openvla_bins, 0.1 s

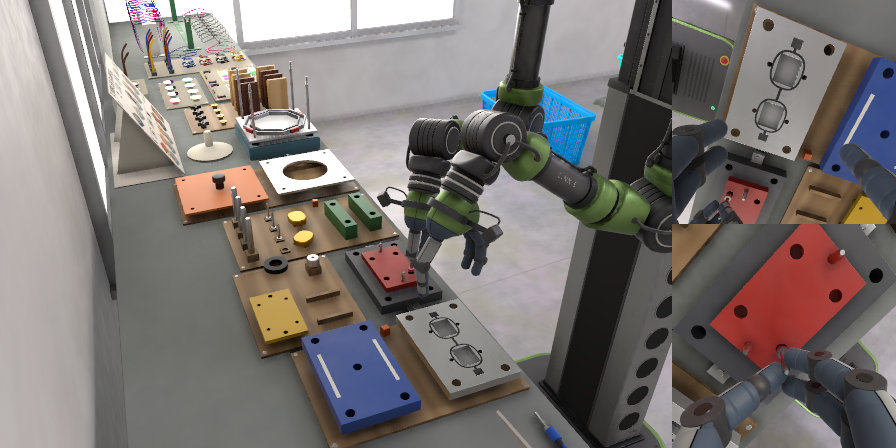R 156 61 1165, -1 79 61, 34 -57 75, 0, tips 0 -7 146, 12 9 147, -12 5 145. L 181 83 950, 4 85 52, -82 33 -47, 88, tips 0 53 146, 12 -52 147, -12 -52 147. Base. Camera 737, -3 -85 -52

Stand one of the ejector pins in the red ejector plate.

128 129 129 128 128 128 0 128 128 128 128 128 128 128 128 128 128 128 128 128 128 128 177 128 128 128 128 128 128 128 128 128 128 128 128
